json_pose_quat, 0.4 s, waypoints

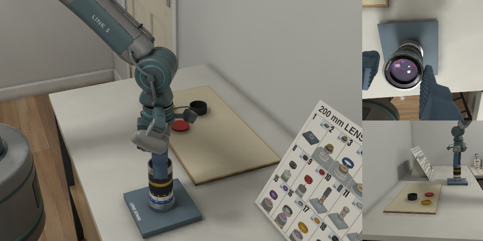R 429 -316 141, -2 -5 -100, -33 -94 5, 64. Base. Camera 172 -1038 757, 33 78 -53, 92 -40 0
{"arm": {"position": [0.429, -0.316, 0.141], "rotation": [0.025, 0.986, -0.167, -0.007], "gripper": 0.064}, "base": [0.000, 0.000, 0.000]}

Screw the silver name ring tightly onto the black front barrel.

{"arm": {"position": [0.432, -0.318, 0.141], "rotation": [0.025, 0.995, -0.094, -0.006]}, "base": [0.001, 0.000, -0.001]}
